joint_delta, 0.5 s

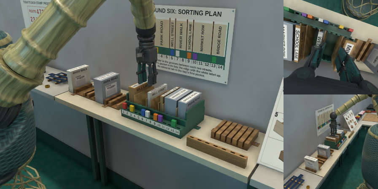R joints 141 23 37 111 -49 -57 35, 675 -100 167, 0 -1 -100, -29 96 -1, 42. Torso joints 510. Base. Camera 47 -1018 585, 50 77 -40, 83 -55 -3

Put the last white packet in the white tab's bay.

R495399563504544531587500 B500500500
